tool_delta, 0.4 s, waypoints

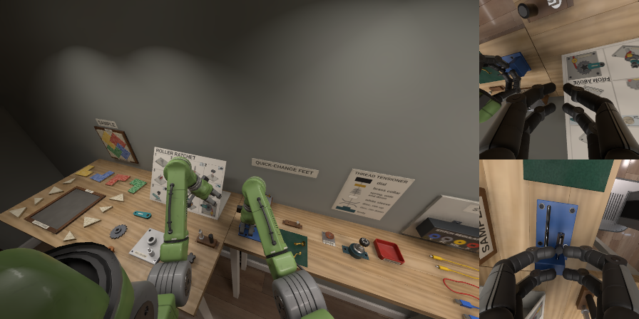R 31 667 404, -9 100 2, -16 0 -99, 10, tips 18 -12 131, 18 13 131, -18 12 130, -18 -12 130. L -118 561 476, 33 90 29, -80 10 59, 10, tips 18 13 147, 18 -13 147, -18 -13 146, -18 13 147. Base. Camera 718, 0 59 81, 100 0 0

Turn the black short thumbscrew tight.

R500500500500500500501t500498499i500500499m500493500r500507500 L500500500500500500501t500500500i500500500m500500500r500500499 B500500500
